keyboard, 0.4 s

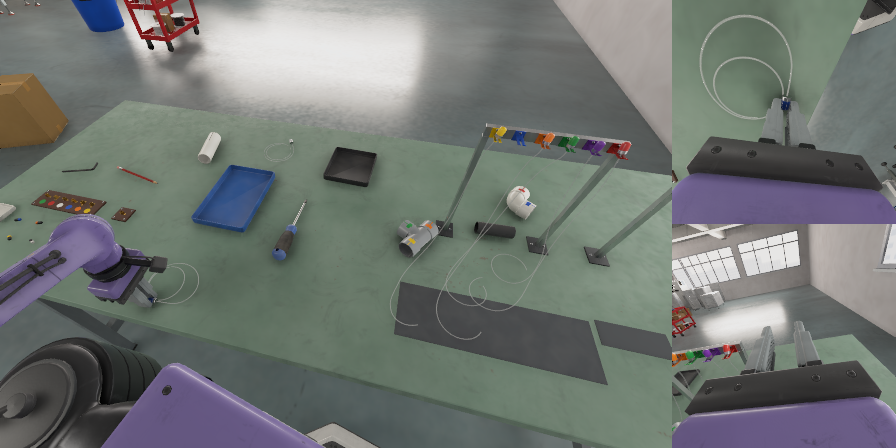R 596 261 335, 25 0 97, 97 0 -25, 30. L -413 601 296, 0 100 0, -16 0 -99, 10. Base. Head 25 50. Camera 616, 0 77 64, 100 0 0

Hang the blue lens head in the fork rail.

L> r47 s1 x10
